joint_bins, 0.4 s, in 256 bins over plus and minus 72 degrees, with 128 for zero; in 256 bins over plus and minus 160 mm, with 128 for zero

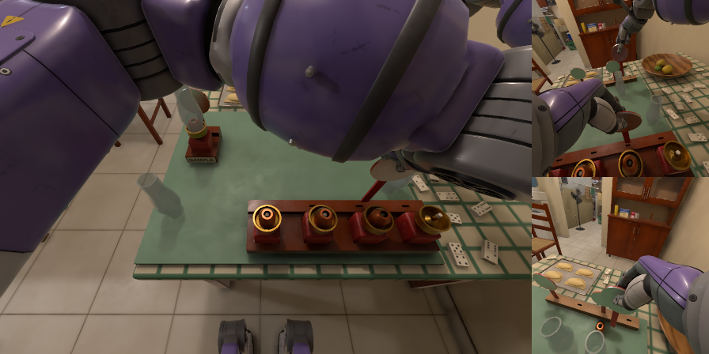R joints 126 48 -93 62 103 -46 21, 714 -269 247, 9 42 -90, 100 -5 7, 0, tips 15 40 124, 24 54 125, 7 51 125, -10 43 56. L joints 128 -8 -90 112 54 -93 135, 379 -223 228, 5 -41 -91, -99 -13 1, 0, tips 15 -39 124, 23 -50 125, 7 -54 125, -10 -43 56. Torso joints 373. Base. Head 0 56. Camera 175 0 480, 57 0 -82, 0 -100 0

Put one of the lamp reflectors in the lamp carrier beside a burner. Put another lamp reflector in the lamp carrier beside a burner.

128 128 128 128 128 128 128 0 128 128 128 128 128 128 128 128 128 128 128 128 127 126 128 125 129 125 131 0 128 128 128 128 128 128 128 128 128 128 128 128 128 128 128 128 128 128
